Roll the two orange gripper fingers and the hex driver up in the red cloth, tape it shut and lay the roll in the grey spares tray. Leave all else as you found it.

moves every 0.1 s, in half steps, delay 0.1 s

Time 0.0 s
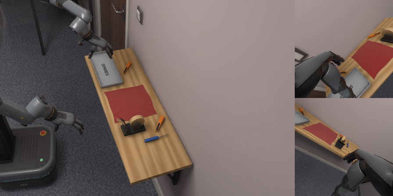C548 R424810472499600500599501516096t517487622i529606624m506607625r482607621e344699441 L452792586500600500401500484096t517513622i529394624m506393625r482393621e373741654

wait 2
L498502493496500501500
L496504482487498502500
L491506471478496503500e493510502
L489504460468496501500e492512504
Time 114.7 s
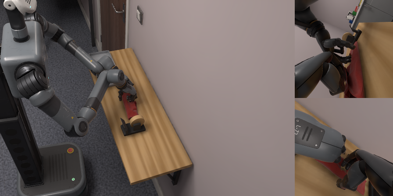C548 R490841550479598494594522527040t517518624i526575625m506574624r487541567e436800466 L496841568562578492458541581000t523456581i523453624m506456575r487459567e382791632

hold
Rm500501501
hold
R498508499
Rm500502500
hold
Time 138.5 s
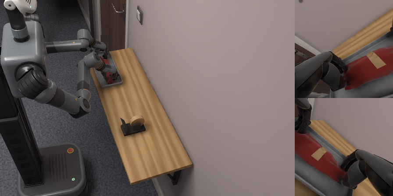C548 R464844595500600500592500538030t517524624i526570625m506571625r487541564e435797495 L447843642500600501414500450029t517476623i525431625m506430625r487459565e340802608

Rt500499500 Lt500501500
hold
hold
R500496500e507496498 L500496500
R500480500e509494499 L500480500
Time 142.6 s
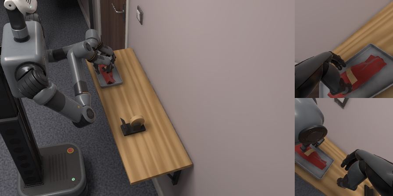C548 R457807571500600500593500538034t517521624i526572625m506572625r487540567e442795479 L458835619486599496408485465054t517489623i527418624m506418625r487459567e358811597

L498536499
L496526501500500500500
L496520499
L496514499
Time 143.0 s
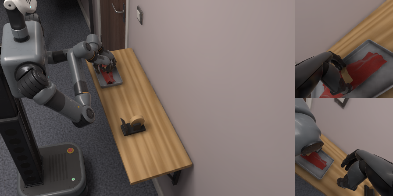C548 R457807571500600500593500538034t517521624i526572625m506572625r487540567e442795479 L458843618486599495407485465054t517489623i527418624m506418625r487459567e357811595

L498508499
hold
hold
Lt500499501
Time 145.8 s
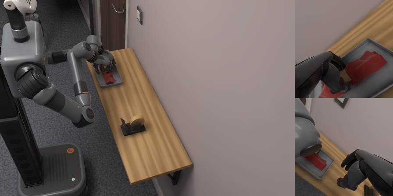C548 R457807571500600500593500538034t517521624i526572625m506572625r487540567e442795479 L457844618486599495407485465042t516484623i526426625m506424624r487459562e356811595

hold
Lr500500501
Lt500498500r500500501
hold
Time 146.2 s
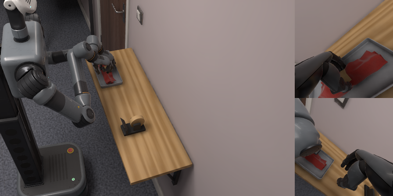C548 R457807571500600500593500538034t517521624i526572625m506572625r487540567e442795479 L457844618486599495407485465042t517484624i526427625m506425624r487459564e356811595

Lr500500501
hold
hold
hold
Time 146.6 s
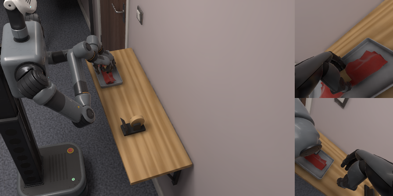C548 R457807571500600500593500538034t517521624i526572625m506572625r487540567e442795479 L457844618486599495407485465042t517484624i526427625m506425624r487459565e356811595

L500500500i500499500
L500496500t500501500i500496500m500497500r500500501
L500480500t500503500i501493500m500494500r500500502
L500462500t500505500i501493500m500493500
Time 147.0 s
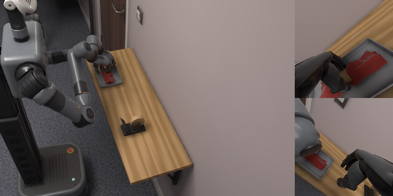C548 R457807571500600500593500538034t517521624i526572625m506572625r487540567e442795479 L457844618486599495407485465044t517484624i526424625m506424624r487459565e356811595

L498448499t500504500
L496444501t500502500m500498500
L486440503
L475436506
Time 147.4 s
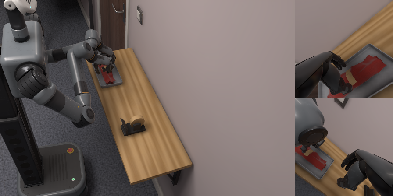C548 R457807571500600500593500538034t517521624i526572625m506572625r487540567e442795479 L456833618486599496407485465054t517488624i527418625m506418624r487459567e358811596

L461432507
L452430510
L449430511
L451434512
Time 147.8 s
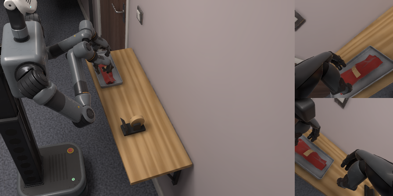C548 R457807571500600500593500538034t517521624i526572625m506572625r487540567e442795479 L448818620486599496407486465054t517488624i527418625m506418624r487459567e356810598

L461444509e504500501
L470458506e531512462
L484478503e536514454
L496494501e520506475
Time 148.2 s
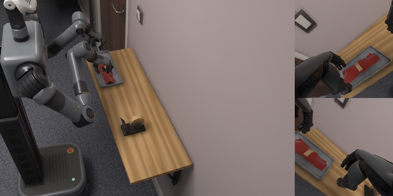C548 R457807571500600500593500538034t517521624i526572625m506572625r487540567e442795479 L440807622487599495407486465054t517488624i527418625m506418624r487459567e358811595

hold
hold
hold
hold
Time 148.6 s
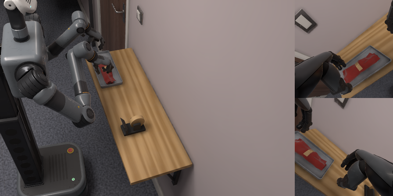C548 R457807571500600500593500538034t517521624i526572625m506572625r487540567e442795479 L440807622486599496407485465054t517488624i527418625m506418624r487459567e360811592

L498500499
Le506502489
hold
hold
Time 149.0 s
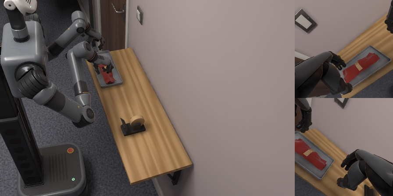C548 R457807571500600500593500538034t517521624i526572625m506572625r487540567e442795479 L440807622486599496407485466054t517488624i527418625m506418624r487459567e361812591

hold
hold
hold
hold
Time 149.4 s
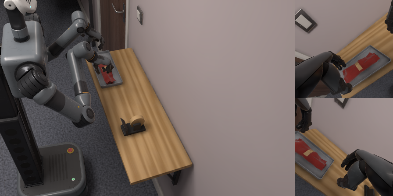C548 R457807571500600500593500538034t517521624i526572625m506572625r487540567e442795479 L439807622486599496407485465054t517488624i527418625m506418624r487459567e361812591

hold
hold
hold
hold
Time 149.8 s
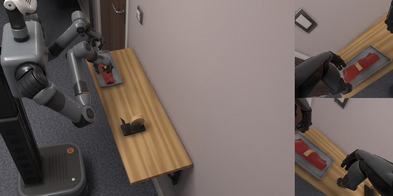C548 R457807571500600500593500538034t517521624i526572625m506572625r487540567e442795479 L439807622486599496407485465054t517488624i527418625m506418624r487459567e361812591

done
